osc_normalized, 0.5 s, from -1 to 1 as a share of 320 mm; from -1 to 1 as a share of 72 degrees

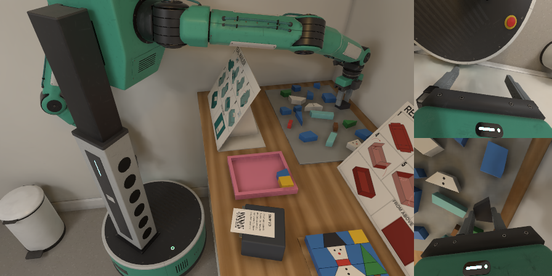R 598 -710 928, -1 0 -100, 89 -46 -1, 39. L 85 241 467, -1 0 -100, -64 76 0, 110. Base. Camera -564 -813 1593, 63 45 -63, 55 -83 -5

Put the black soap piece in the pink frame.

[-0.218, 0.030, 0.036, -0.004, 0.002, -0.419, 0.41, 0.000, 0.000, 0.000, 0.000, 0.000, 0.000, -1.00, 0.000, 0.000, 0.000]
